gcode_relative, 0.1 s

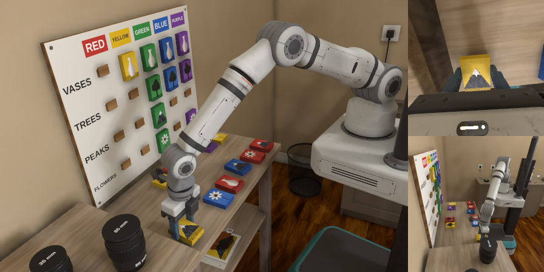R 328 613 801, 9 2 -100, 14 -99 -1, 55. Camera -200 1028 1436, 62 -63 -47, -74 -66 -9

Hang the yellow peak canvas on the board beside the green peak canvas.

G91 G1 X7.9 Y-4.5 Z11.5 A3.6 B0.1 C0.8 S54.4
